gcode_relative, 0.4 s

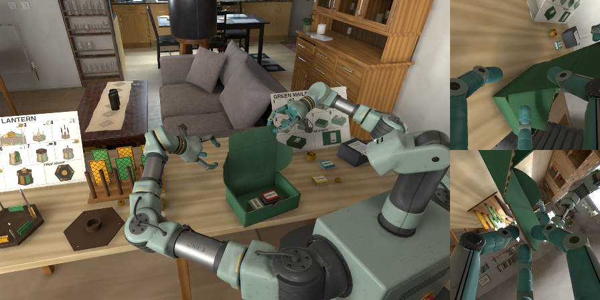R 597 -91 1071, -6 91 -42, -41 36 84, 19, tips 0 -17 146, 15 9 146, -16 9 146. L 613 159 1009, 19 -80 -57, 9 -56 82, 63, tips 0 40 146, 35 -20 147, -34 -20 147. Base. Camera -182 480 1605, 75 -35 -56, -42 -91 1

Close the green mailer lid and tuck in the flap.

T1 G91 G1 X0.0 Y0.0 Z0.0 A0.0 B0.0 C0.0 S6.6
T1 M100 (thumb) 0.0 4.0 -0.1
T1 M100 (index) -4.3 -2.7 0.1
T1 M100 (middle) 4.3 -2.3 0.1
T2 G91 G1 X0.0 Y0.0 Z0.0 A0.0 B0.0 C0.0 S63.7
